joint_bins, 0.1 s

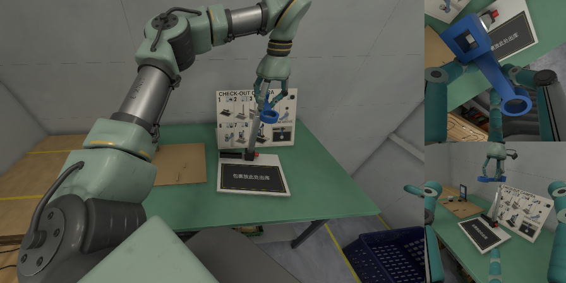R joints 45 36 -12 87 -78 91 -152, 536 -176 346, 8 99 9, 94 -4 -35, 142, tips 0 -82 147, 71 41 147, -71 41 147. L joints 119 32 -105 73 -109 122 -56, 565 231 344, 0 0 -100, 60 -80 0, 39, tips 0 18 146, 28 -15 146, -27 -16 146. Torso joints 354. Base. Head 41 41. Camera 91 54 597, 57 49 -66, 65 -76 0

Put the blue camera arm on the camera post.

128 128 128 128 128 128 128 255 128 128 128 128 128 128 128 128 128 128 128 128 128 128 128 128 43 128 128 128 128 128 128 128 128 128 128 128 128 128 128 128
